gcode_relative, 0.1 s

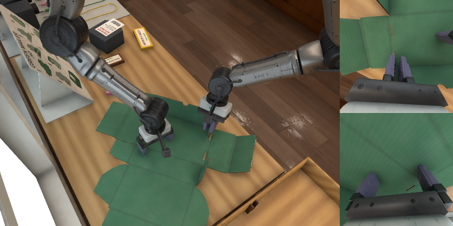R 163 0 15, 0 0 -100, 92 -38 0, 94. L 30 135 74, 31 9 -95, 4 -100 -8, 12. Base. Camera 551 313 858, -50 -33 -80, -57 82 2

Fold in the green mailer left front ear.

T1 G91 G1 X0.0 Y0.0 Z0.0 A0.0 B0.0 C0.0 S94.0
T2 G91 G1 X-0.9 Y-7.5 Z-0.7 A2.7 B1.0 C-8.5 S12.0
